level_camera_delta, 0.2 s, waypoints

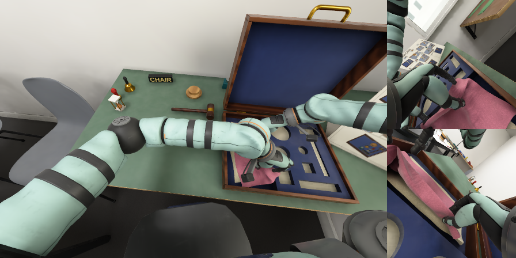R 273 455 260, -14 99 2, -98 -14 11, 0, tips 15 33 105, 18 45 104, 4 43 103. L 254 414 111, 17 99 -2, -98 17 10, 51, tips 12 -9 105, 18 -56 105, 4 -89 105. Base. Head -7 44. Camera 488, 2 85 52, 100 -3 0

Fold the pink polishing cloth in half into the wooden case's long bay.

R500500500t500503499i500497499m500499500 L500499500500500500499t501501500i500486500m500518500 B500500500
